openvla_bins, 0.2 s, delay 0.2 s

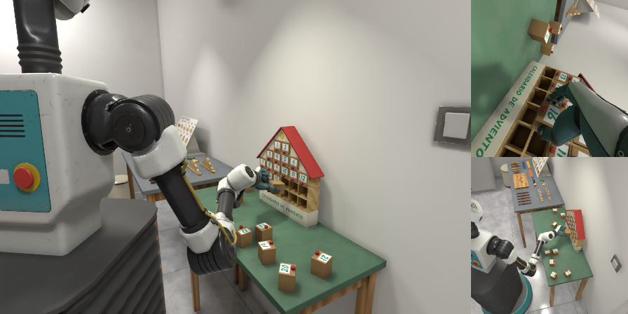R 151 120 1044, 87 31 38, -32 -22 92, 40, tips 16 19 124, 23 74 126, 6 74 125, -10 43 56, -22 41 51. Base. Camera 506, -2 -97 -24

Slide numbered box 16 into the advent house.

128 128 128 127 128 128 67 128 128 128 128 128 128 128 128 128 128 128 128 128 128 128 128 128 128
